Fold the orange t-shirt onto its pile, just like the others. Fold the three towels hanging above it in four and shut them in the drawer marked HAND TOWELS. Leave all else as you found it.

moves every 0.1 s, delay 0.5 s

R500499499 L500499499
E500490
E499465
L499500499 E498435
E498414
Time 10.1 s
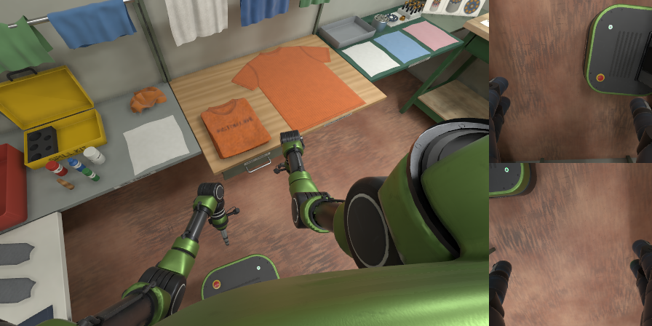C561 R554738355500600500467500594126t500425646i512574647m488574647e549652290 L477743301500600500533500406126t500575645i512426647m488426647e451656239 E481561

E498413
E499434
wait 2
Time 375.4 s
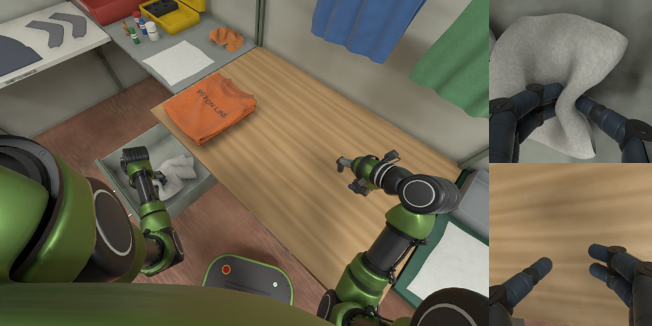C560 R578647316502593536566526429039t500472645i512527646m488528647e560658228 L408722343521595523435531431012t500513642i512484644m488484645e446657266 E515560

L502501501505500495500t500484493
L502501501505500495500
L502502501506500495500
L502502501506500494500i500516494
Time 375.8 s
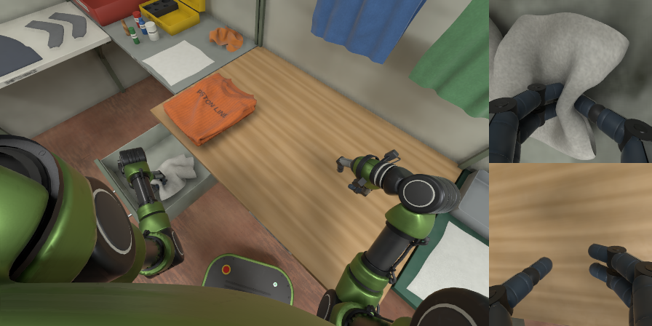C561 R578647316502593536566526429039t500472645i512527646m488528647e560658228 L408722344525593526436536432009t500512641i512486644m488485645e446658265 E515560

L502501500506500495500m500517493
hold
hold
L501501500t500484493
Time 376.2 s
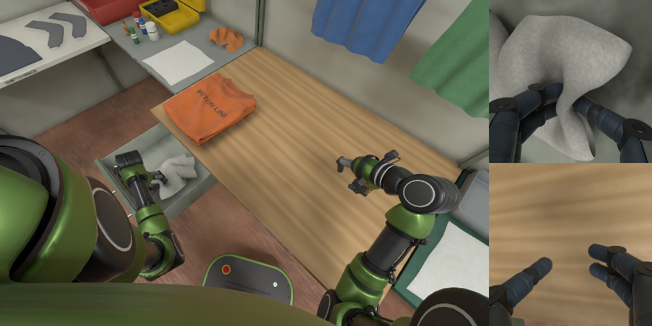C561 R578647316502593536566526429039t500472645i512527646m488528647e560658228 L409722344530590532439544434008t500511641i512486645m488485645e446658264 E515560

hold
hold
L501501499i500517493m500518493
hold
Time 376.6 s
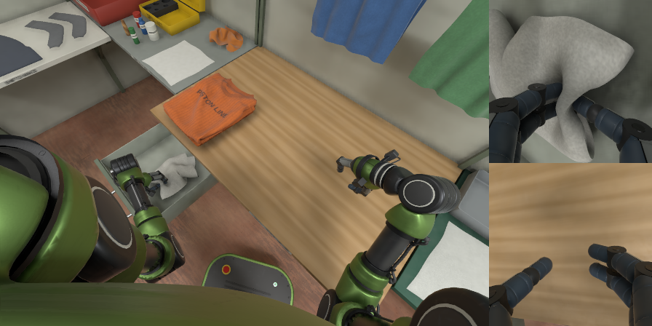C561 R578647316502593536566526429039t500472645i512527646m488528647e560658228 L409722345535585538442552438007t500510641i512486645m488485646e447658262 E515560

hold
L501500499t500484492
L501498499500501500500
L502495500499503500500
L502491500499505500500m500518492
L503487501499507501500
L503483501499508501500i500517493
L504478502499510501500
L504475502499512501500
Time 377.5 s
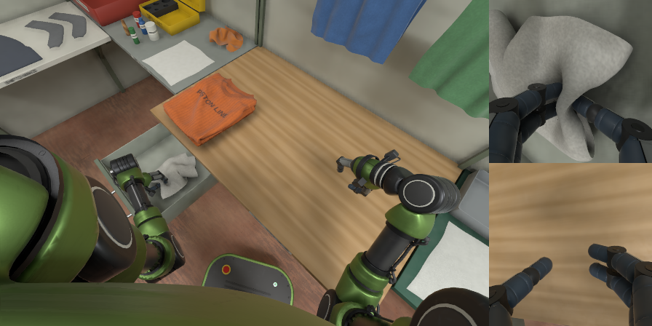C561 R578647316502593536566526429039t500472645i512527646m488528647e560658228 L410722345536585539442553438007t500510642i512485646m488485646e447658262 E515560

L505473502498513502500
L505473502498514502500
L506473503498515502500
L507473503499516502500
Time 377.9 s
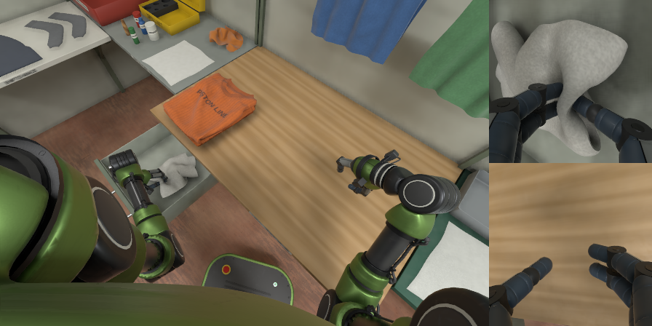C561 R578647316502593536566526429039t500472645i512527646m488528647e560658228 L411717345538586534436551443007t500510642i512486645m488485646e446658263 E515560

L507474502499516503500
L508474502499517503500
L508475502499518503500
L508476503499518503500
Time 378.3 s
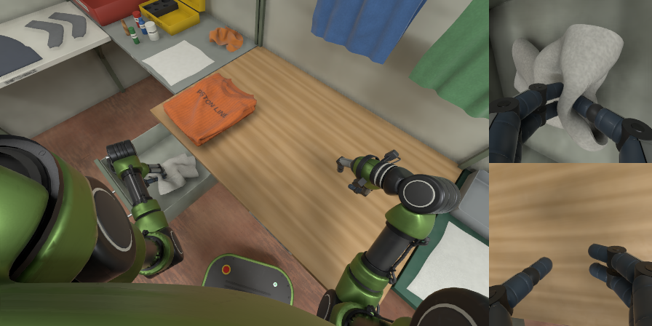C561 R578647316502593536566526429039t500472645i512527646m488528647e560658228 L412708346541587526426548453006t500510642i512486645m488486646e445657265 E515560

L509477503499518503500
L509477503500519503500
L510477502500519503500
L510478502500519504500
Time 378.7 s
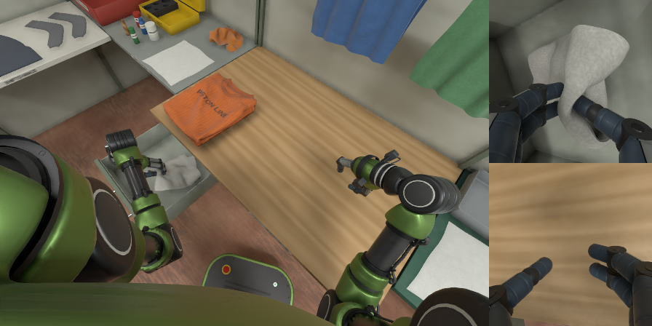C561 R578647316502593536566526429039t500472645i512527646m488528647e560658228 L415699347542589516417545468006t500510642i512487645m488486646e445657268 E515560

L510478502500518504500
L509478502500518504500
L509478501500518503500
L509478501501518503500
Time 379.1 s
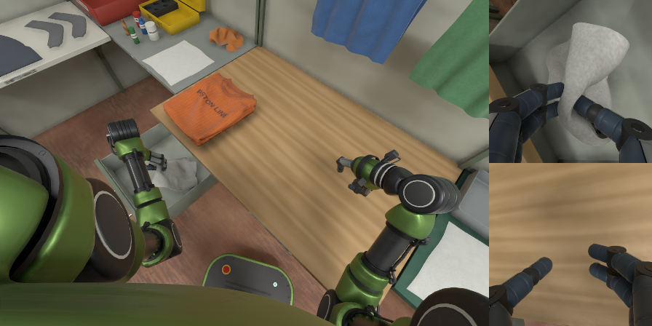C561 R578647316502593536566526429039t500472645i512527646m488528647e560658228 L418691348541591506410541487006t500510642i512487645m488487645e444656271 E515560

L509479500501517503500
L509479500502516504500
L509479500503516505500
L510478500504516507500
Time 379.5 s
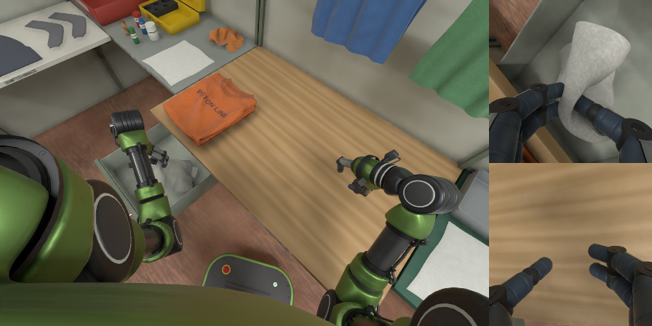C561 R578647316502593536566526429039t500472645i512527646m488528647e560658228 L421683349536593497407537508005t500510642i512487645m488487645e445656273 E515560

L510478499504517508500
L510479498505516509500
L509480498506516509500
L509480498507516510500t500483492
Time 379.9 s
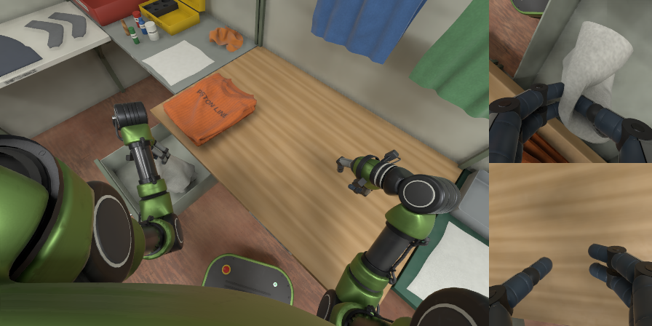C561 R578647316502593536566526429039t500472645i512527646m488528647e560658228 L424676349531595491409532528005t500510642i512487645m488487645e445656275 E515560

L509480498507516510500
L508482498507515510500
L507484498507513509500i500516493
L506487498507511508500
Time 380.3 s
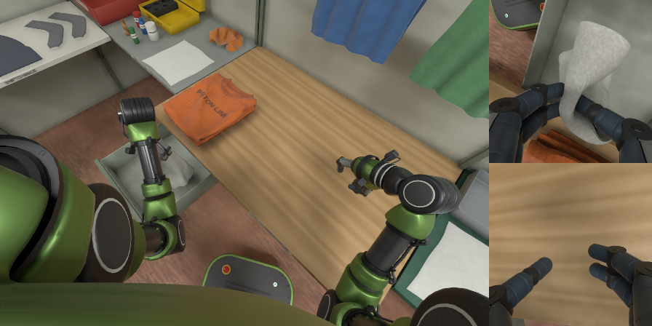C561 R578647316502593536566526429039t500472645i512527646m488528647e560658228 L427669349519598491414521547005t500510642i512488645m488488645e447656274 E515560

L505489498506509507500
L504491497504507505500
L503493498503505504500
L502496499m500516494
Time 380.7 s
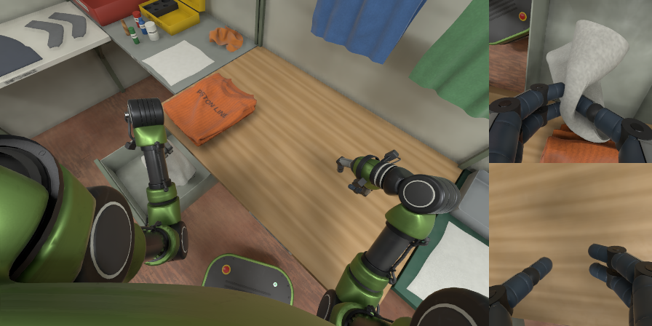C561 R578647316502593536566526429039t500472645i512527646m488528647e560658228 L430663349507600496422508562005t500510642i512488645m488488645e449657271 E515560

L501498499501502501500t500482491
hold
hold
hold
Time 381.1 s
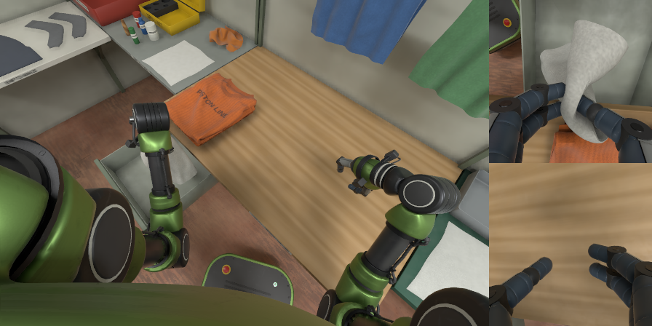C561 R578647316502593536566526429039t500472645i512527646m488528647e560658228 L432658349497600504430496572005t500510642i512488645m488488645e451657267 E515560

Lm500516493
hold
hold
hold
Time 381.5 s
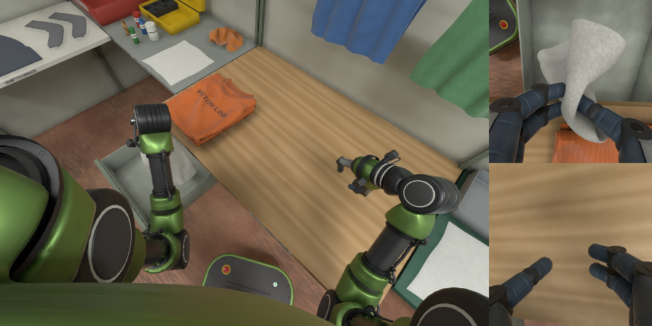C561 R578647316502593536566526429039t500472645i512527646m488528647e560658228 L432658349496600505432494573005t500510643i512488645m488489645e451658266 E515560

hold
hold
hold
hold
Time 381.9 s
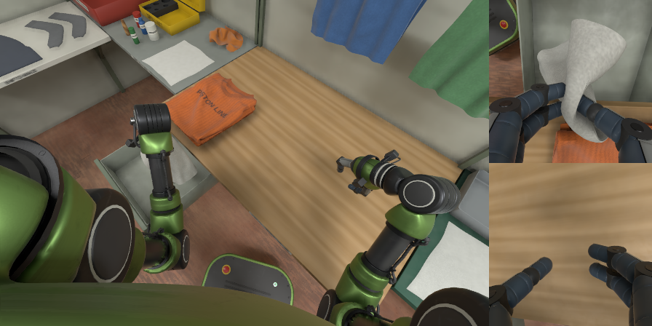C561 R578647316502593536566526429039t500472645i512527646m488528647e560658228 L432658349496600505432494573005t500510643i512488645m488489645e451658266 E515560

hold
hold
hold
hold
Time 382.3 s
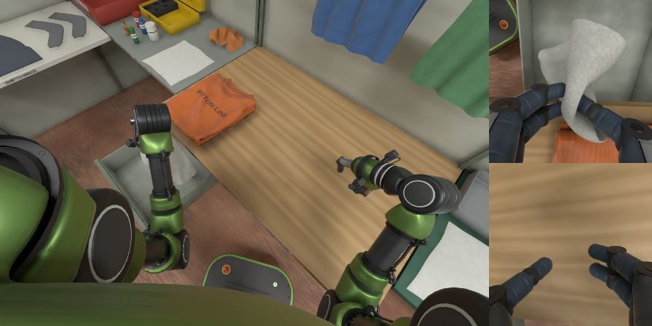C561 R578647316502593536566526429039t500472645i512527646m488528647e560658228 L432658349496600505432494573005t500510643i512488645m488489645e451658266 E515560

hold
hold
hold
hold
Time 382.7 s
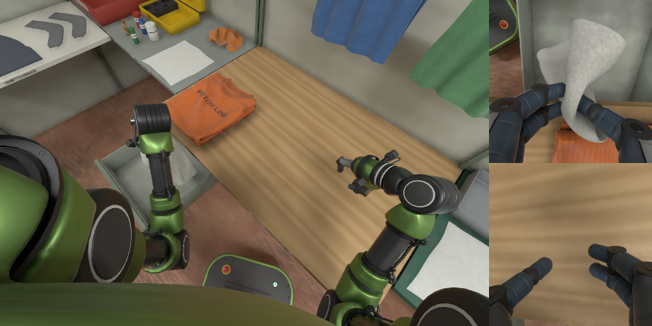C561 R578647316502593536566526429039t500472645i512527646m488528647e560658228 L432658349496600505432494573005t500510643i512488645m488489645e451658266 E515560

hold
hold
hold
hold
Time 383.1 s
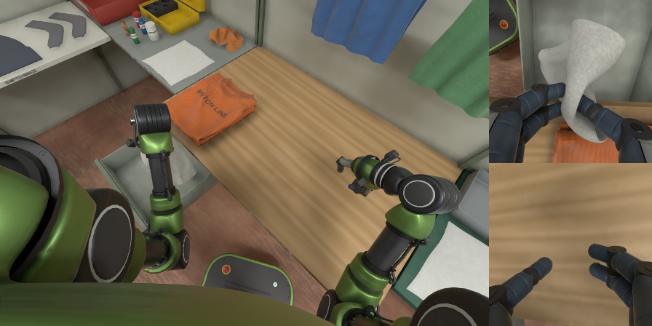C561 R578647316502593536566526429039t500472645i512527646m488528647e560658228 L432658349496600505432494573005t500510643i512488645m488489645e451658266 E515560

hold
hold
hold
hold
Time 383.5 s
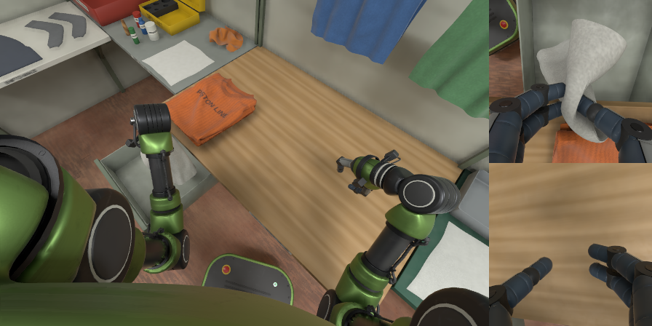C561 R578647316502593536566526429039t500472645i512527646m488528647e560658228 L432658349496600505432494573005t500510643i512488645m488489645e451658266 E515560

hold
hold
hold
hold
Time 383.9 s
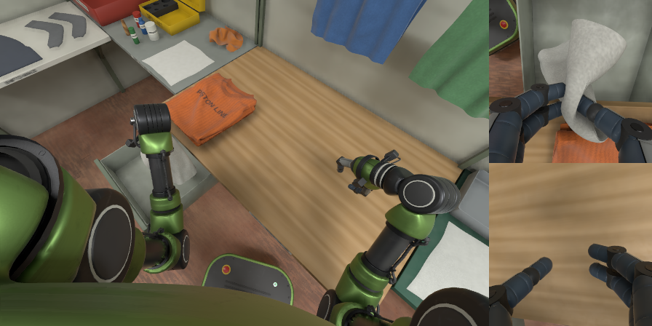C561 R578647316502593536566526429039t500472645i512527646m488528647e560658228 L432658349496600505432494573005t500510643i512488645m488489645e451658266 E515560

hold
hold
hold
hold
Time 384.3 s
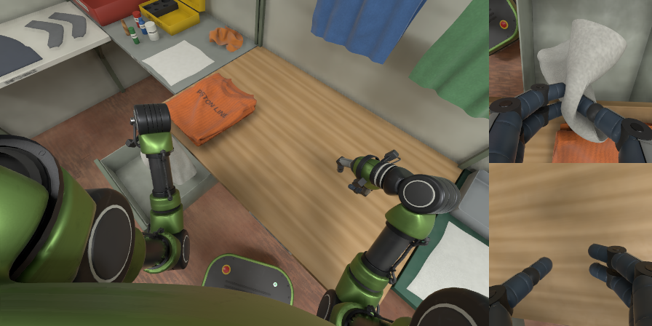C561 R578647316502593536566526429039t500472645i512527646m488528647e560658228 L432658349496600505432494573005t500510643i512488645m488489645e451658266 E515560

hold
hold
L499499501501500501500
L497499503501500502500
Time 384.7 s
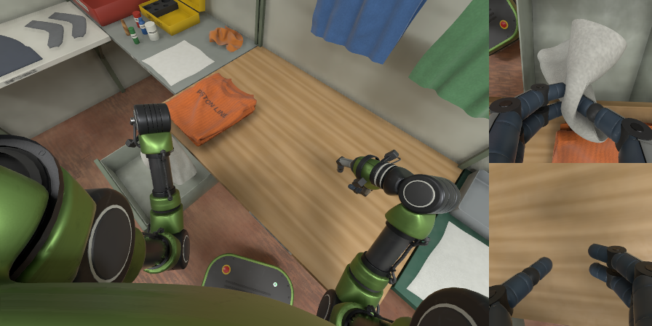C561 R578647316502593536566526429039t500472645i512527646m488528647e560658228 L432658349496600505432494573005t500510643i512488645m488489645e451658266 E515560

L493499507502500503500
L489499510504500503500
L485500515505500504500
L482501518506501505500
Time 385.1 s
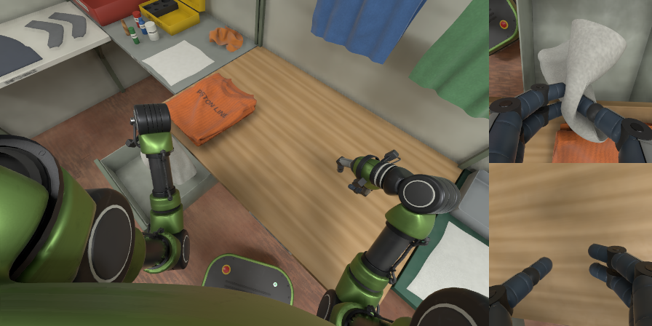C561 R578647316502593536566526429039t500472645i512527646m488528647e560658228 L432658349496600505432494573005t500510643i512488645m488489645e451658266 E515560

L480502521506501506500
L479502522507500506500
L478503522507500506500t500481490
L478503522507500506500
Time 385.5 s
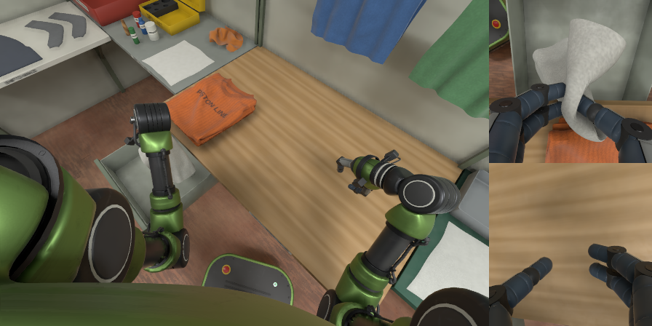C561 R578647316502593536566526429039t500472645i512527646m488528647e560658228 L429658352493599508432489573005t500511643i512488645m488489645e451657267 E515560

L479504522506500506500
L479506522506500506500
L479509522506500506500
L479511522506500505500
